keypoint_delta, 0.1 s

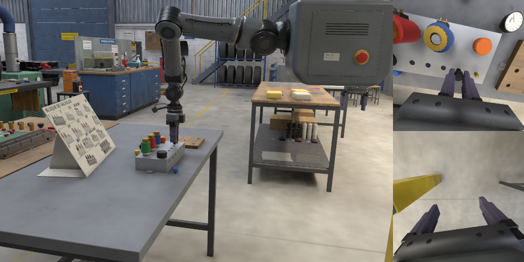R 800 280 1749, 0 100 0, -100 0 5, 94. L -92 398 1512, 0 100 0, 22 0 97, 20. Base. Camera 485, 0 23 97, 100 -2 0

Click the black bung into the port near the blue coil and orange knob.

R500500500 L499506500498500491502500510 B500500500
